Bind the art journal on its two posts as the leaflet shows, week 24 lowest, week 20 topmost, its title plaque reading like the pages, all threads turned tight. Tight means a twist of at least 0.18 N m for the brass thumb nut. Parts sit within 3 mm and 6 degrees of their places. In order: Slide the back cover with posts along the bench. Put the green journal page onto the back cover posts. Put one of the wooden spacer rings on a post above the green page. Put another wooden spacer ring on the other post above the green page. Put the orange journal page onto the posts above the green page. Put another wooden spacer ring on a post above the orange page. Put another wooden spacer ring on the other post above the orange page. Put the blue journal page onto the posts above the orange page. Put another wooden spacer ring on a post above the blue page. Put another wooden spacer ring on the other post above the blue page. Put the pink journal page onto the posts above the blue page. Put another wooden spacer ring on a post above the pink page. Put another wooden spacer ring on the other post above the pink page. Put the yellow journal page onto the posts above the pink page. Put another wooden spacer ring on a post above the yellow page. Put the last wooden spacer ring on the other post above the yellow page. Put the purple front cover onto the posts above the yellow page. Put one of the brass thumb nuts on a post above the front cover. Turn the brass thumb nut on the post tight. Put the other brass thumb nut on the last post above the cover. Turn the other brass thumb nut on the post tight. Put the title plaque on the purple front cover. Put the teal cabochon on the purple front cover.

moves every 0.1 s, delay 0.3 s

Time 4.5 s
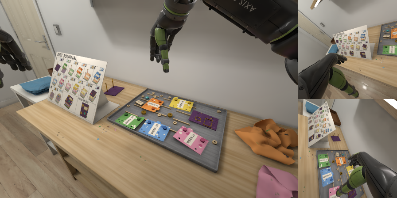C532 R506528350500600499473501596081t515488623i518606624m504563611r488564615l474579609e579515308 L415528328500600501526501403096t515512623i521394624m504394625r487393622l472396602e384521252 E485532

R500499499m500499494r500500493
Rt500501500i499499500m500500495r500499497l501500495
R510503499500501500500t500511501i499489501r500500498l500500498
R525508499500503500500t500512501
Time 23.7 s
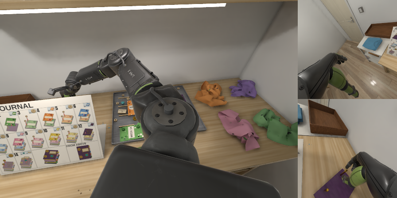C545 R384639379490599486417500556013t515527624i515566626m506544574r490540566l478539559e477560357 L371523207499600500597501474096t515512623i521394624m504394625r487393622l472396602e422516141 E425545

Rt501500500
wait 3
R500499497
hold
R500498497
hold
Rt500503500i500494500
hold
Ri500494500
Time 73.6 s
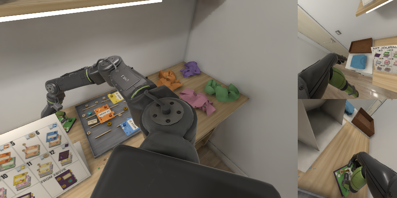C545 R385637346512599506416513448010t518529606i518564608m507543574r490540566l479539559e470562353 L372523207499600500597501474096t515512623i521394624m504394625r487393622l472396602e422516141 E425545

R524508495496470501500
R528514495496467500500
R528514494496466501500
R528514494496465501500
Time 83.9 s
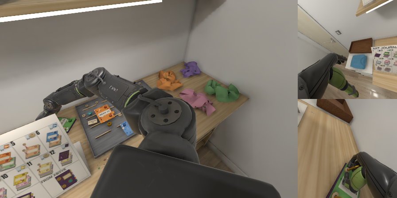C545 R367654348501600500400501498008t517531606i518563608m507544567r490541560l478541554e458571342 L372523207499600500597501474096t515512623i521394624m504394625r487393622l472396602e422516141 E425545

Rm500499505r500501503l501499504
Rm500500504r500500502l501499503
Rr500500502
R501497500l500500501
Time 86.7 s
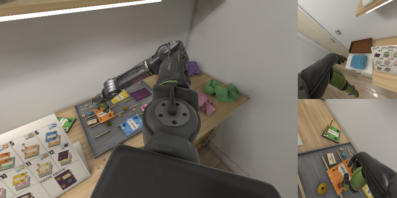C545 R436643370500600501410500543011t518529606i518565607m507544574r490540566l479539559e525555362 L371522207499600500597501474096t515512623i521394624m504394625r487393622l472396602e421516141 E425545

R506501498
hold
hold
hold
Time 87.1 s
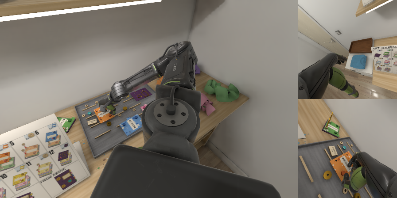C545 R442644369501600501411500546011t518529606i518565607m507544574r490540566l479539559e529555361 L371523207500600500597500474096t515512623i521394624m504394625r487393622l472396602e421516141 E425545

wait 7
R500498499
hold
hold
hold
R501503499
R501508499
R501511499
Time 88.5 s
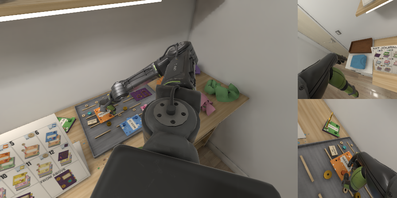C545 R442644369501600501411501546011t518529606i518565607m507544574r490540566l479539559e529555361 L371523207499600500597501474096t515512623i521394624m504394625r487393622l472396602e421516141 E425545

R502511499499500500500
R501509499
R501505499
R501502499
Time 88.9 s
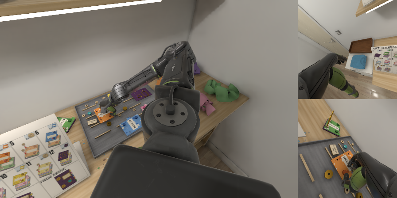C545 R442648369501600500411501546011t518529606i518565607m507544574r490540566l479539559e527556362 L371523207499600500597501474096t515512623i521394624m504394625r487393622l472396602e421516141 E425545

hold
hold
hold
R500500499
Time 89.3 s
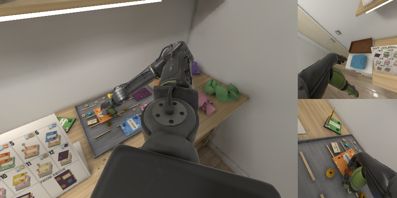C545 R443651369501600499411501546011t518529606i518565607m507544574r490540566l479539559e525556362 L371523207499600500597501474096t515512623i521394624m504394625r487393622l472396602e421516141 E425545

R500501499
R501502499
R501503499
R501503499
R501499499
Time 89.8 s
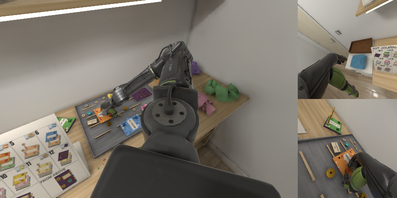C545 R442651369501600500411501546011t518529606i518565607m507544574r490540566l479539559e525556362 L371523207499600500597501474096t515512623i521394624m504394625r487393622l472396602e421516141 E425545

R501498499i499501501
Ri499501501
hold
hold
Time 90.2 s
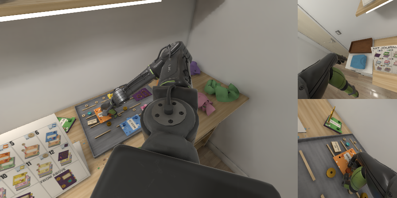C545 R443652369501600500411501546011t518529606i518565607m507544574r490540566l479539559e524556362 L371523207499600500597501474096t515512623i521394624m504394625r487393622l472396602e421516141 E425545

Ri500501501
hold
hold
Ri499501501
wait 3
Rt500505501i500495501
hold
Rt500504500i501495500
Rt500498500i501495500
R501500499t500498499i500499499
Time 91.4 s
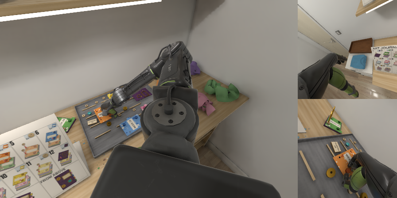C545 R442652369501600500411501546008t518531606i518564608m507544574r490540566l479539559e524556362 L371523207499600500597501474096t515512623i521394624m504394625r487393622l472396602e421516141 E425545

Rt500500499i500498499m500500498r500500498l500500499
Rt500502499m500500497r500500497l500500497
Rt500503499i500498499m500500497
R501498499t500503499i500497499m500500497r500501498
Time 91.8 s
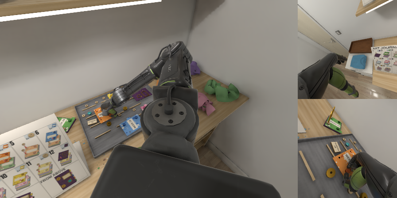C545 R442652369501600500411501546007t518530606i518560607m507544574r490540566l479539559e524556362 L371523207499600500597501474096t515512623i521394624m504394625r487393622l472396602e421516141 E425545

R501492499t500506498i501494498m500500497r500501498l501501498
R500485499t501508496i502491496m500500497r500500497l501501498
R500478499t501508496i502490495m500500497r500500497l501501498
R499475499i502491496m500500497r500500497l500500498
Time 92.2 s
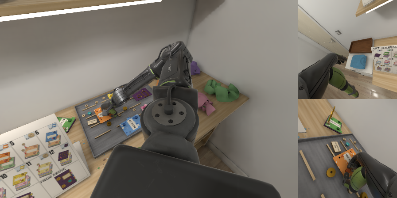C545 R443651369501600500411501546005t518532606i518561608m507544570r490541562l479539556e525556362 L371523207499600500597501474096t515512623i521394624m504394625r487393622l472396602e421516141 E425545

R493473498500497500500t500505498i501493497m500500497r500501497l500500498
R484473499500492500500t500504498i501494497m500500497l500500498
R471475499501487501500m500501498l500501498
R461477498501482501500r499501499
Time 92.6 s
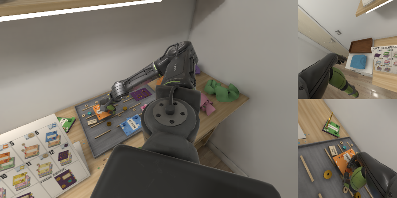C545 R441641369501600500411501545005t518532606i519560609m507544566r490541559l479540553e530555361 L371522207499600500597501474096t515512623i521394624m504394625r487393622l472396602e421516141 E425545

R454482498500479500500
R451487498500477500500r499501499
R450493498501477501500t500505497i501493496m500500499r500501499
R450496498501477502500t500506497i501492496e446500501
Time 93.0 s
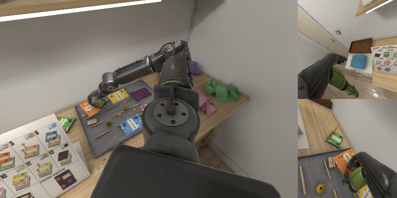C545 R426632368500600500402501522006t518532606i519560609m507545564r490542557l478541552e520555363 L371523207499600500597501474096t515512623i521394624m504394625r487393622l472396602e421516141 E425545

R451499498501477501500t500507497i501491495
R453499499501479501500t500508497i501490495
R461503498500482501500t501509496i502489494
R469503498501485501500l500501499
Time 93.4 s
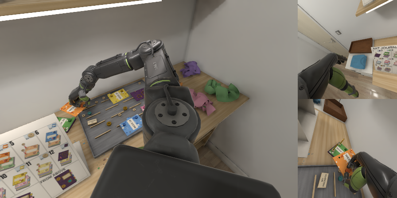C545 R404630368499600501401499488006t518532607i518560608m507545563r490543556l478541551e498555363 L371522207499600500597501474096t515512623i521394624m504394625r487393622l472396602e422516141 E425545

R479503498501489501500
R488502498501494501500t500509495
R496501499
Rt500508496i502491495
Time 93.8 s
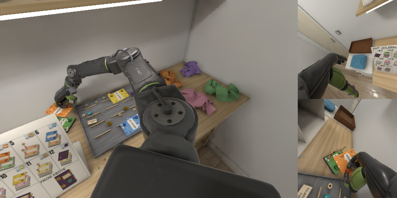C545 R390633367499600500406499466006t518532607i518560608m507545563r490543556l478542551e481561358 L371522207499600500597501474096t515512623i521394624m504394625r487393622l472396602e422516141 E425545

R501498500t499505498i501493497r500501499
Rt499504498i501494497
Rl500499501
Rt500504498r500500501
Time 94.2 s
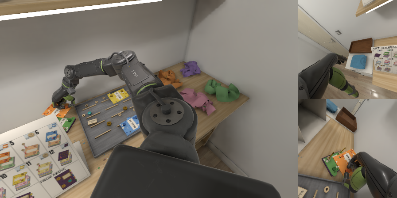C545 R388633367498600501407499464006t518532607i518560609m507545563r490543556l478542551e479562357 L371522207499600500597501474096t515512623i521394624m504394625r487393622l472396602e422516141 E425545

R501498499500499500500r500499501
hold
hold
R501499498
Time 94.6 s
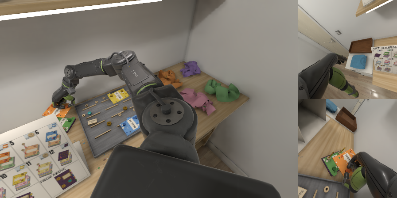C545 R388633367498600501407499464006t518532607i518560609m507545563r490543556l478541551e479562357 L371522207499600500597501474096t515512623i521394624m504394625r487393622l472396602e422516141 E425545

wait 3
R500500495500501500500
R500501492499501501500
R499501489499501501500
R499502487
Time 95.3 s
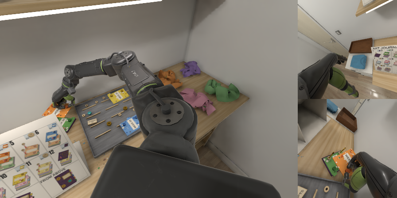C545 R388633366498600500407499464006t518532607i518560609m507545563r490543557l478541552e479562357 L371522207499600500597501474096t515512623i521394624m504394625r487393622l472396602e422516141 E425545

R499503486
R499503487
R500502491
R500500493
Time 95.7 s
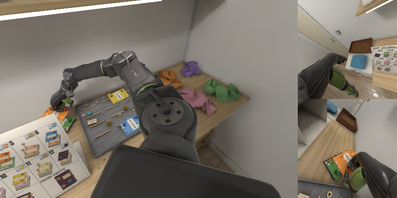C545 R387635361498600499407498465006t518532607i518560609m507545563r490543557l478541552e480562357 L371522207499600500597501474096t515512623i521394624m504394625r487393622l472396602e422516141 E425545

hold
hold
hold
hold
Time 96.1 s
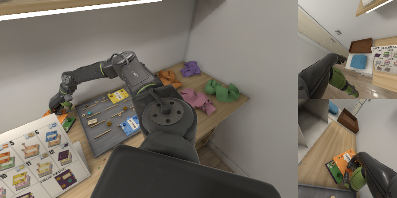C545 R387636359498600499407498465006t518532607i518560609m507545563r490543557l478541552e480562357 L371522207499600500597501474096t515512623i521394624m504394625r487393622l472396602e422516141 E425545

hold
R500500499
R500501499
R501501498
R501500499
R501501499
R500501499
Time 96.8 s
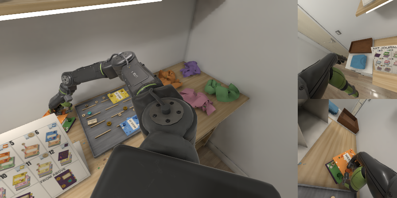C545 R387637359498600499407498465006t518532607i518560609m507545563r490543557l478541552e480563357 L371522207499600500597501474096t515512623i521394624m504394625r487393622l472396602e422516141 E425545

R500501499
R501501499
hold
hold
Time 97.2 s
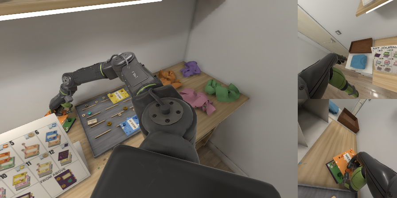C545 R387638359498600499407498465006t518532607i518560609m507545563r490543557l478541552e479564357 L371522207499600500597501474096t515512623i521394624m504394625r487393622l472396602e422516141 E425545

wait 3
R500501499
R500505499
R501508499
R501510499e494505497
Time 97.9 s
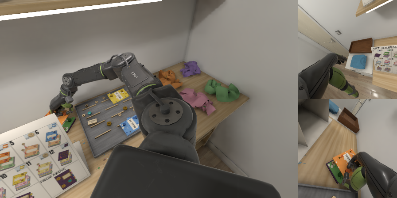C545 R387638359498600499407498465006t518532607i518560609m507545563r490543557l478541552e479564357 L371522207499600500597501474096t515512623i521394624m504394625r487393622l472396602e422516141 E425545

R501513500e494505496
R501515499
R501515499
R501513499
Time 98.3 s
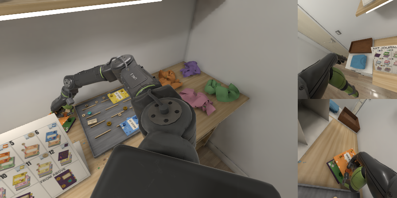C545 R387643359498600499407497465006t518532607i518560608m507545563r490543557l478541552e478566356 L371522207499600500597501474096t515512623i521394624m504394625r487393622l472396602e422516141 E425545

R501511500500501500500
R501507499t500503499i501495498
R501503499500500500500t500501499i500498499
Rt500499500i500501500
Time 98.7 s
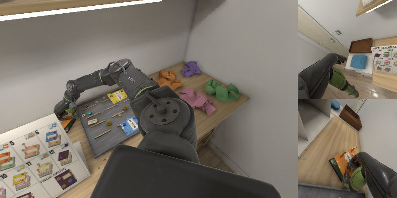C545 R387650359498600499406498465006t518532607i518560608m507545563r490543557l478541552e476570354 L371522207500600500597500474096t515512623i521394624m504394625r487393622l472396602e422516141 E425545

R501501499t500496501i500503500
Rt500495501i500505500
hold
Rt499496500i499503500
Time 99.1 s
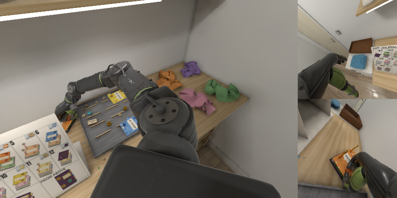C545 R387651359498600499406498465006t518531607i518561608m507545563r490543557l478541552e476571354 L371522207499600500597501474096t515512623i521394624m504394625r487393622l472396602e422516141 E425545

Ri499502500
hold
Rt500498501
Ri500501501
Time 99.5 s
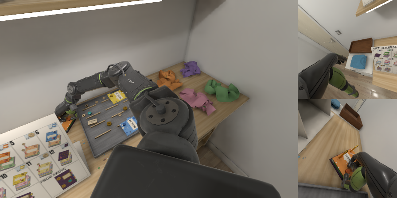C545 R387651359498600499406498465013t517527607i518565608m507545563r490543557l478541552e476571354 L371522207500600500597500474096t515512623i521394624m504394625r487393622l472396602e422516141 E425545

Rt500501500i500499500m499499511r500498509l501498508
Rt501504499i501496499m499499510r500498508l501498507
R501497499t501507497i501494497m500500504r500499503l501499503
R501487499t501506498m500500497r500500497l501501498
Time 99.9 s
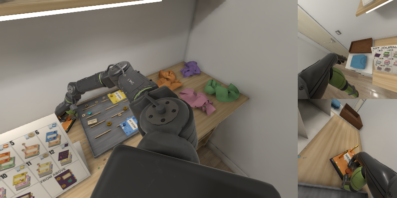C545 R387651359498600499406498465014t517526607i517565608m507544565r490542558l478540553e476571354 L371522207499600500597501474096t515512623i521394624m504394625r487393622l472396602e422516141 E425545

R501474499t500499501i499503501m500500502r500500502l500500502
R501464499i499505502m500500502r500500502l500500502
R502467499i499505502m500501504r500500502
R501481499i500502500m500500502r500500502l500500501
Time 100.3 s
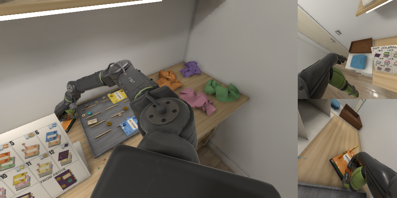C545 R387646359498600499406498465006t518531605i518561606m506543569r490541562l479540556e478568355 L371522207500600500597500474096t515512623i521394624m504394625r487393622l472396602e422516141 E425545

Rm500500502
hold
R501496499t500501500i500499500
R503485499t500504499i500497499m500500499r500500499l501500499
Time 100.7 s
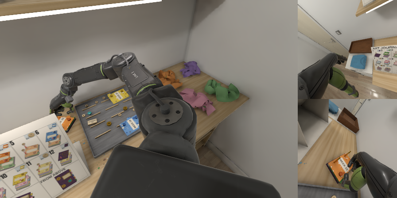C545 R387638359498600499406498465011t517529606i518566608m506544573r490540565l478539559e479564357 L371522207499600500597501474096t515512623i521394624m504394625r487393622l472396602e422516141 E425545

R507477500500499500500t500501500i500499500m500500501r500499500l501500500
R517477503500497500500r500500501
R528483506500495500500m500500501r500500501l500500501
R543494510500493500500
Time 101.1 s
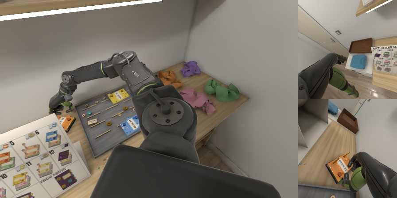C545 R388633359498600499407498464008t518531606i518564607m506544573r490540565l479539559e482561358 L371522207500600500597500474096t515512623i521394624m504394625r487393622l472396602e422516141 E425545

R553504512500491499500
R560510513500490499500
R561511513500489499500
R562512514500489499500
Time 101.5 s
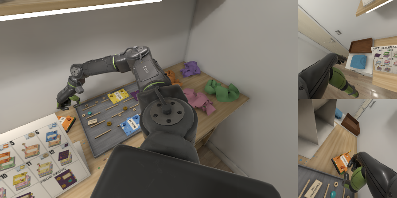C545 R405630364498600500411498455010t517530607i518565607m506543574r490540566l479539560e497560362 L371522207500600500597501474096t515512623i521394624m504394625r487393622l472396602e422516141 E425545

R561512514500489500500
R561511514500489500500
R561511514500489499500
R561512514500490499500
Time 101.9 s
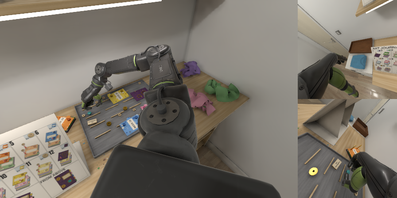C545 R431636370499600500419499442010t517530607i518565607m506543574r490540566l479539560e514559363 L371522207499600500597501474096t515512623i521394624m504394625r487393622l472396602e421516141 E425545

R560512513500490499500
R555511512500490499500
R547511511500491499500
R536512508500494499500
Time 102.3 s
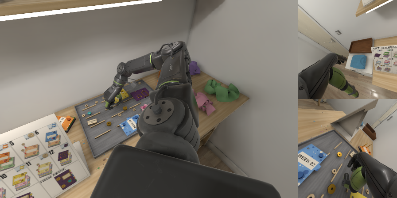C545 R457641377499600500429499430010t517530607i518565607m506543574r490540566l479539560e526555362 L371522207499600500597501474096t515512623i521394624m504394625r487393622l472396602e421516141 E425545

R526511505500496499500
R516508503500497500500
R509505502501498500500
R504502500
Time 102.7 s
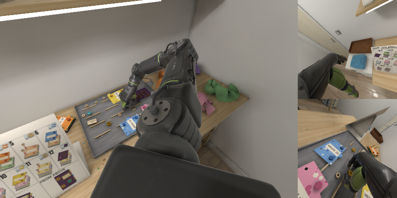C545 R473646381500600500436500423010t517530607i518565607m506543574r490540566l479539560e529554361 L371522207499600500597501474096t515512623i521394624m504394625r487393622l472396602e421516141 E425545

hold
hold
hold
hold
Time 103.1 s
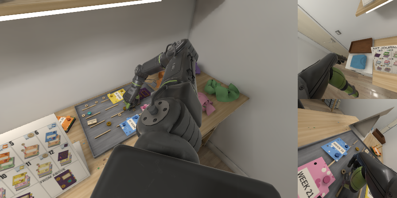C545 R475648382500600500437500422010t517530607i518565607m506543574r490540566l479539560e529554361 L371522207499600500597501474096t515512623i521394624m504394625r487393622l472396602e421516141 E425545

hold
R501503499
R501508498
R501510498
R501509499
R501507499
R501505499500500500500
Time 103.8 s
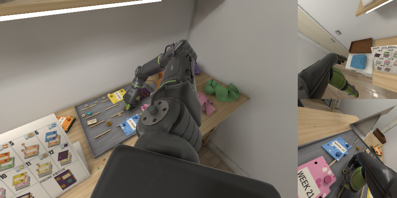C545 R475651381500600500437500422010t517530607i518565607m506543574r490540566l479539560e527555361 L371522207499600500597501474096t515512623i521394624m504394625r487393622l472396602e421516141 E425545

hold
R500500499
hold
Rt500505500i500495500
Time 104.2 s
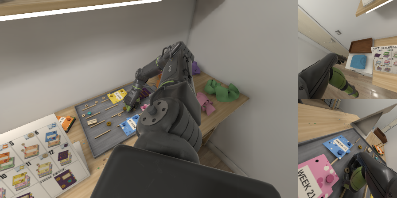C545 R475654381500600500437500422010t517530607i518565607m506543574r490540566l479539560e526556362 L371522207499600500597501474096t515512623i521394624m504394625r487393622l472396602e421516141 E425545

hold
hold
Rt500498500i500499500
R501499498t500500499i500498499m500500498r500500498l500500498
Rm500500497r500500497
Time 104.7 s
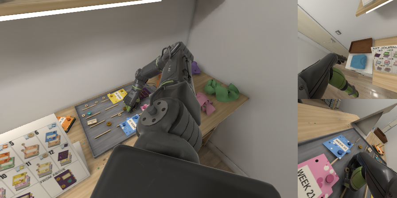C545 R475654381500600500437500422005t517533607i518562608m506543574r490540566l479539560e525557362 L371522207499600500597501474096t515512623i521394624m504394625r487393622l472396602e421516141 E425545

R501499499t500502499i500497499m500500497l501500497
Rt500503499m500500497r500500497
Rm500500497r500500497l500500498
Rm500500497l500500498
Rr500501498l500501498
